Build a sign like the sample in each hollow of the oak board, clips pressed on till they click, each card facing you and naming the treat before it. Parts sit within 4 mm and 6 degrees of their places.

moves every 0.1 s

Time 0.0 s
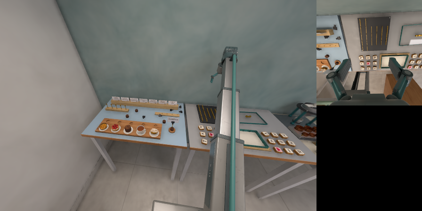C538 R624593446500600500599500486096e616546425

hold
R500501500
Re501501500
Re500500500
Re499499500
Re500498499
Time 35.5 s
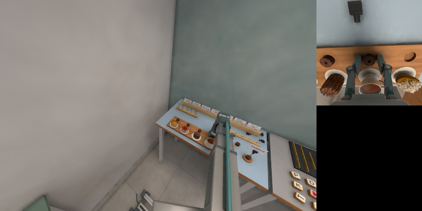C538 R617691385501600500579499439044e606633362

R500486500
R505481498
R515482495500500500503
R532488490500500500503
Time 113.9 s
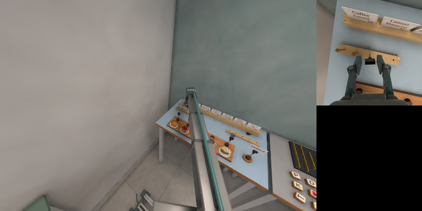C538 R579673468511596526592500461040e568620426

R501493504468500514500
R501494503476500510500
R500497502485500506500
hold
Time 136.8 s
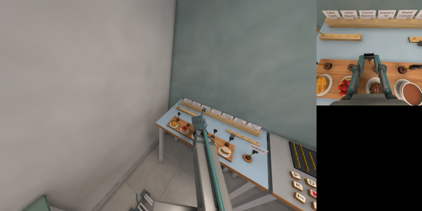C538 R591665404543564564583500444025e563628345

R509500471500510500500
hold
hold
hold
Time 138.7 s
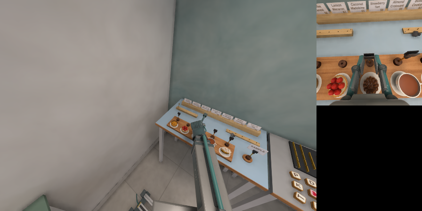C538 R593672399546565560579500439025e562634340

hold
hold
hold
hold
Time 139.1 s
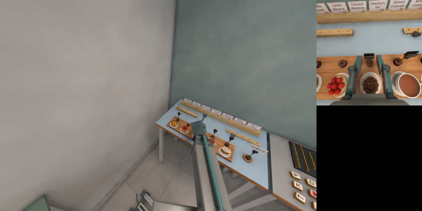C538 R593672399546565560579500439038e563634340

R500499500
R500491500
R501480500
R506469500498501501500
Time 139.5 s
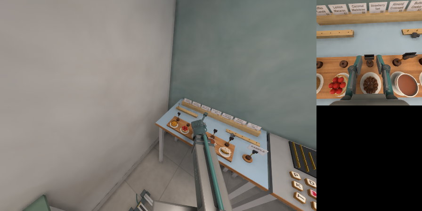C538 R593669399546565560580500439038e563632340

R514463499496501503503
R529472498493503507500
R546485496489503511500
R563502495485505515500
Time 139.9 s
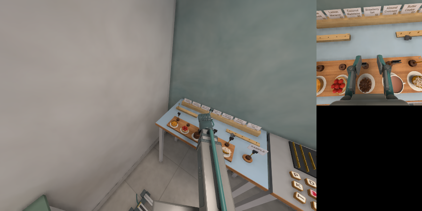C538 R602661398542573553578501437041e570622343

R575513493483505519500
R582519493481506521500
R586522492481505522500
R587523492481505522500
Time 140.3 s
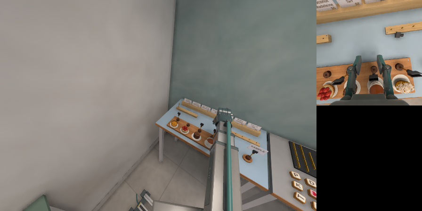C538 R627667396527590535573504432041e597618353

R587523492481505523500
R586522491481505523500
R584523492482504523500
R574529493485504520500
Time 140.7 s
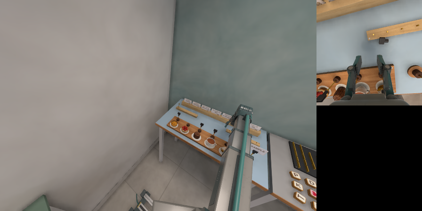C538 R653674394505599515569508428041e632619364

R560535494488503516500
R539537495492502511500
R522534497495501506500
R509524499
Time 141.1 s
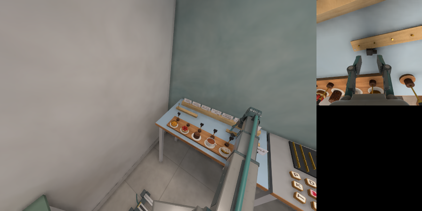C538 R666685393493600506566510425041e653627370

hold
hold
hold
hold
R501507500499500499500
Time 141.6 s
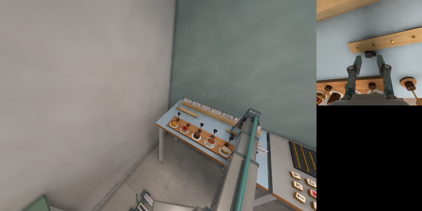C538 R667687393493600506566509425041e655630370

R501513499499500498500
R501518499
R501518499
R501514500
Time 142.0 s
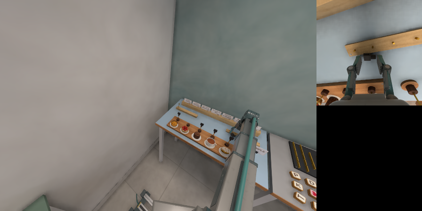C538 R667691392494600505566508425041e654634370

R500508500500500499485
hold
hold
R500500500500500500500
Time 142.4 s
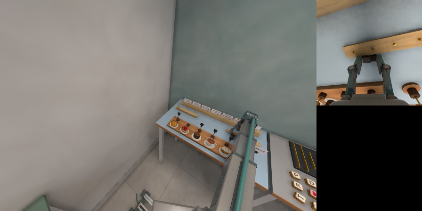C538 R667693392495600505566507425035e654635371

hold
hold
R500499500
R499493501499500500492
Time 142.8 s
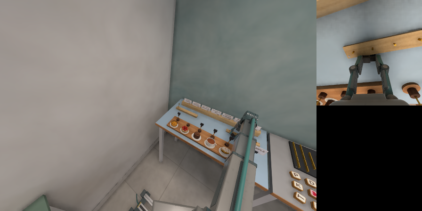C538 R667693392495600505566507425033e654635371

R496487502498500501500
R487486508495501503500
R475490514492502507500
R459496524487503511500
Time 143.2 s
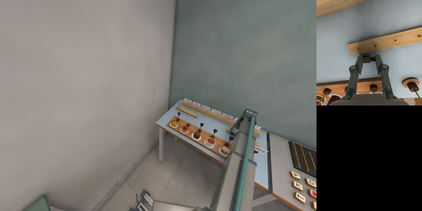C538 R664690394492600501565506424033e653632374

R446499531483503514500
R444501532482503514500
R450502528484503513500
R465504519489503510500
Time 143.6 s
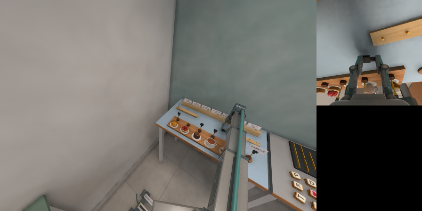C538 R648690403479596484562501422033e646634391

R479507511
R490512505
R496514502
R499512501
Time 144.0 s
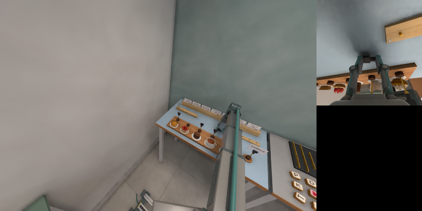C538 R643693406473594480561500420033e645638396

hold
hold
R500501500500500500500
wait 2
R500502500500500500515
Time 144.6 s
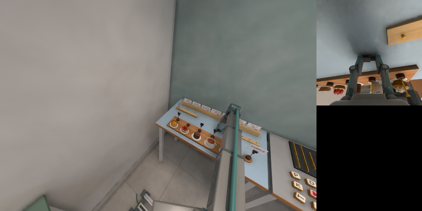C538 R643694406473594480561500420033e645639397

hold
hold
hold
hold
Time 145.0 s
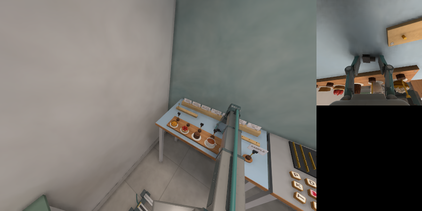C538 R642695406473594479561500420048e645639397

hold
R500498500
R500491500
R500483500500500500494
R500481500501498498500
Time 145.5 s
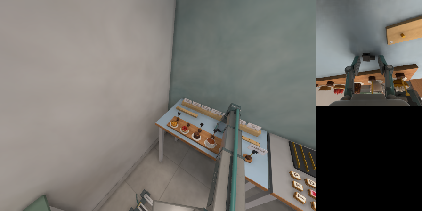C538 R643693406473594480561500420048e645638397

R500484501503494496500
R499490501507487492500
R499496502512480487500
R499499502517471485500
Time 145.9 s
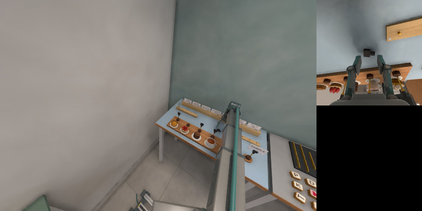C538 R642689406481597483569501427042e640633395

R499499503520463484500
R498499503517456489500
R496499503511451494500
R495499503502448498500
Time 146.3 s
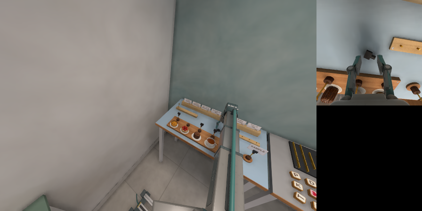C538 R642688407498600497593501462042e630631387

R495500502494448500500
R496500501484450499500
R497500500476453497500
R498499500469458493500
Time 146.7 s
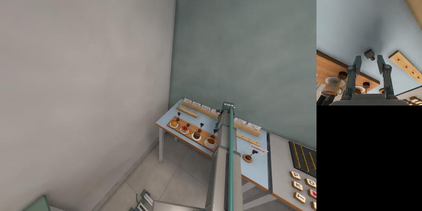C538 R640688408504599486599499516042e627632394

R498498499464463489500
R499498499462470485500
R500498499464476482500
R500498500470482483500
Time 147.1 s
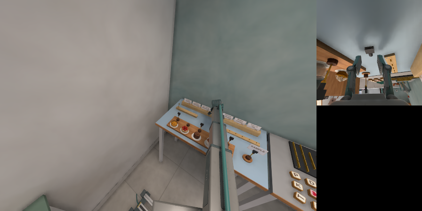C538 R640688407527585455586499551042e616638410

R500497500478487486500
R500498500487492491500
hold
R500500500
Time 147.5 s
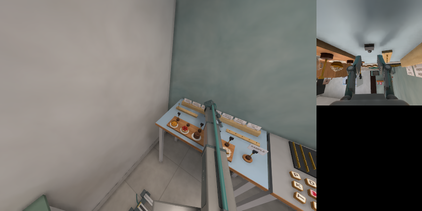C538 R640687407543571444580500560042e608644415

R500500500499500500500
hold
R500500500
R500502500
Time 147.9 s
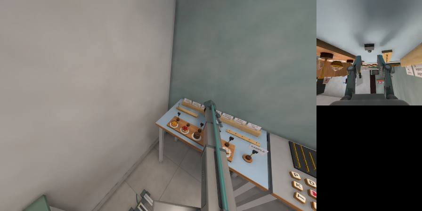C538 R640687407543571444580500560042e608645416

R500508500
R501515501500501500500
R501519501
R501519501
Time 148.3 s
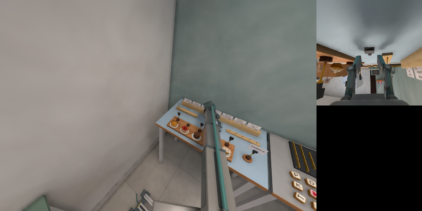C538 R640691407542571443580500560042e608648416

R501513500
R500507500
R500503500
hold
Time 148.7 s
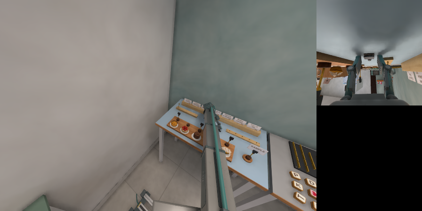C538 R641694407542571443580500560042e608651416

R500501500500500500460
R500500500500500500460
R500500500500500500460
R500500500500500500462
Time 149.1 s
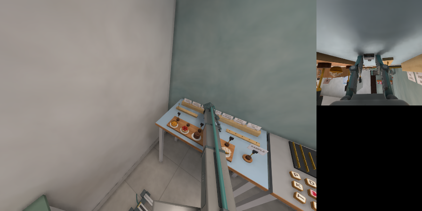C538 R641694407542571443580500560027e608651416

hold
hold
hold
hold
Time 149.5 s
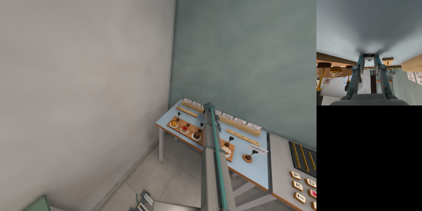C538 R641694407542571443580500560025e608651416

hold
hold
R499492501
R496484504502502501500
R485479512507506504500
